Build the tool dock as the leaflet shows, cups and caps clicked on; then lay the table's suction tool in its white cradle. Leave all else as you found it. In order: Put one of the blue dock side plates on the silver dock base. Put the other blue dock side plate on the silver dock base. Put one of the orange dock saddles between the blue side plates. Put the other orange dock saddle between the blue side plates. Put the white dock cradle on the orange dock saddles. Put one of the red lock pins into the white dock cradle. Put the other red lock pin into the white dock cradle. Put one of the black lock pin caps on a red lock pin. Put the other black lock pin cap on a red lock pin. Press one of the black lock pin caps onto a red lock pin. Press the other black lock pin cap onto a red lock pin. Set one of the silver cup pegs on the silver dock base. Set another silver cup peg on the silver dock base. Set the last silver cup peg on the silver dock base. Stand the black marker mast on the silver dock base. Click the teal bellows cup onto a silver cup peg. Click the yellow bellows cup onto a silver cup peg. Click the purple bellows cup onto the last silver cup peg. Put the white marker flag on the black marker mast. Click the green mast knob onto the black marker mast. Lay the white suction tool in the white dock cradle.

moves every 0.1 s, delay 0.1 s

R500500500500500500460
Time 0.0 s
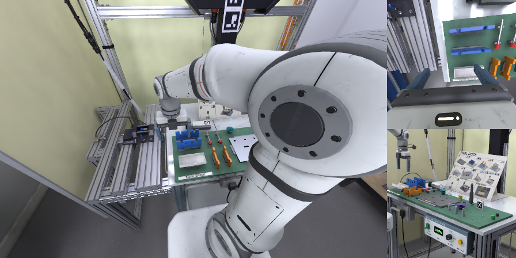C544 R482611349500600500599500515110e530519275

R500497501500495500460
R501493502500487500460
R504494507500479500460
R507500513500472500460
R509506519500469500460
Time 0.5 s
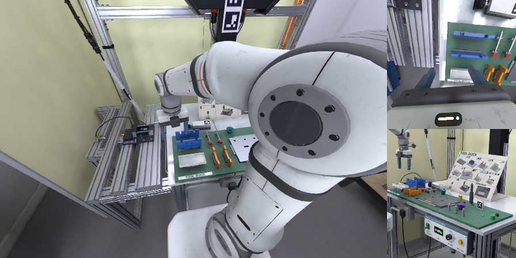C544 R484609351500600500593500537078e530519275

R510509521500468500460
R511510521500468500466
R510509521500468500500
R510509521501467500500
R510509521501467499500
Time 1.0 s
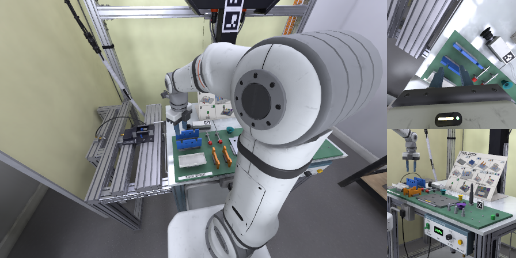C544 R489613362499600499556501583033e527520283

R511509520500468499500
R510509521500468500500
R509510518501470500500
R507510513501474500500
R504509507500481500500
